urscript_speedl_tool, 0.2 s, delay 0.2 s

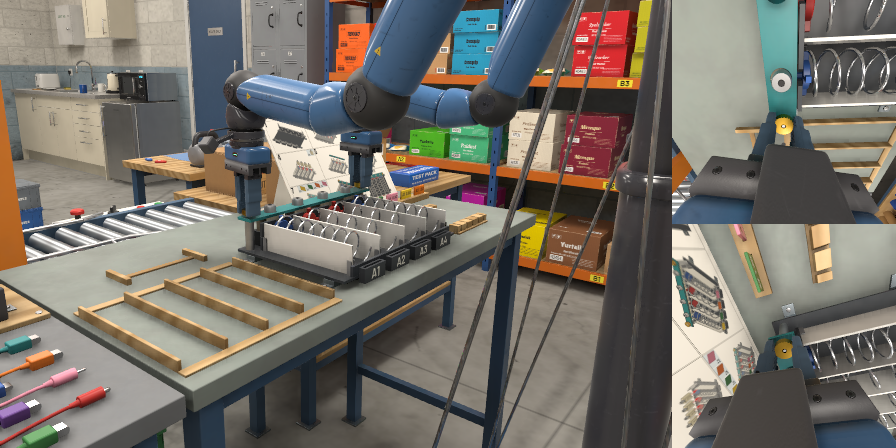R 61 267 1343, 0 100 0, 71 0 -70, 24. L -168 267 1064, 0 100 0, 61 0 -79, 24. Base. Camera 1219, 0 27 96, 100 -1 0

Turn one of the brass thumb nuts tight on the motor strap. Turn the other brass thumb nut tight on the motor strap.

speedl(in_tool([0.001, 0.002, 0.000, 0.00, -0.01, 2.10]), a=5) # right
rq_move(255) # right
speedl(in_tool([-0.002, 0.002, 0.000, 0.00, -0.01, 2.12]), a=5) # left
rq_move(255) # left
set_base([0.000, 0.000, 0.00])
